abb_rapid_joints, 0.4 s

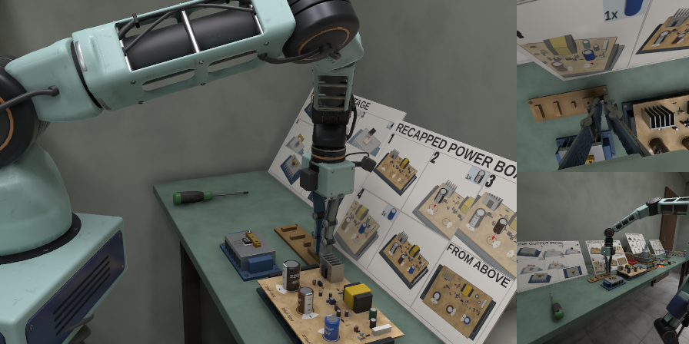R joints 71 71 54 87 -65 58 -125, 475 -336 43, 0 0 -100, -80 -60 0, 8. Torso joints 384. Base. Camera -444 -375 522, 93 17 -34, 19 -98 1
MoveAbsJ [70.9,71.1,54.5,86.8,-65.2,58.0,-124.6], vmax, fine, tool0;
g_MoveTo 7.7;
Set_torso [384.1];
Set_base [0.0,0.0,0.0];

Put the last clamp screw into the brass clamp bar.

MoveAbsJ [71.5,68.8,55.7,87.8,-63.7,59.4,-125.7], vmax, fine, tool0;
g_MoveTo 0.0;
Set_base [0.0,-0.1,0.0];
